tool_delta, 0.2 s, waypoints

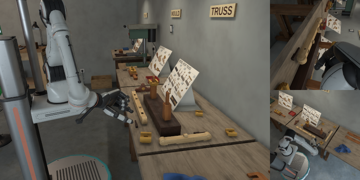R -36 465 853, 82 57 0, 1 -2 100, 51, tips 21 17 176, 21 116 178, 9 62 105, -14 57 94, -30 55 84. Base. Camera 592, -1 36 93, 100 2 0

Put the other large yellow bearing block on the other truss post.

R510474516507500504501t500500500i500500500m500500500r500500500l500500500
